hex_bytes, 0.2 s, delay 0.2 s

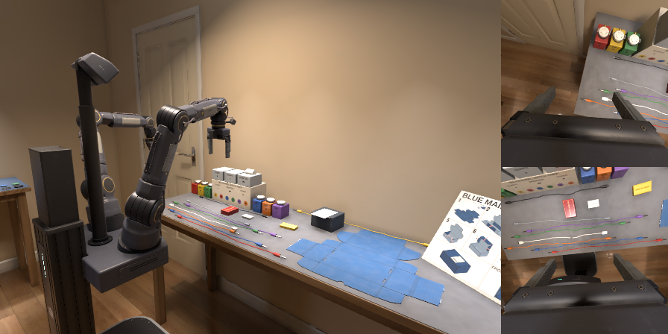R -148 202 1327, 0 100 7, 74 5 -67, 110. L -546 277 1700, 19 93 32, 85 0 -53, 110. Base. Camera 560, 0 20 98, 100 -1 0

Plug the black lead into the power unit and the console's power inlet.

8919AD8BB8278A28440008008047FE800800800000800800800
